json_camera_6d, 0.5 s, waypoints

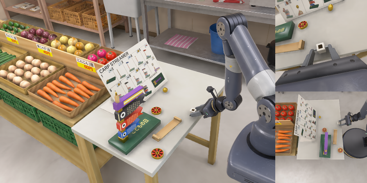R 297 104 1386, -58 27 77, 59 -51 62, 48. Base. Camera 948, -10 -80 -59
{"arm": {"position": [0.297, 0.104, 1.386], "rotation": [-0.564, -0.815, -0.132, 0.593, -0.511, 0.623], "gripper": 0.048}, "base": [0.000, 0.000, 0.000]}

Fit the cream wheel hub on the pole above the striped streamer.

{"arm": {"position": [0.297, 0.103, 1.385], "rotation": [-0.562, -0.817, -0.129, 0.598, -0.509, 0.620], "gripper": 0.008}, "base": [0.000, 0.000, 0.000]}
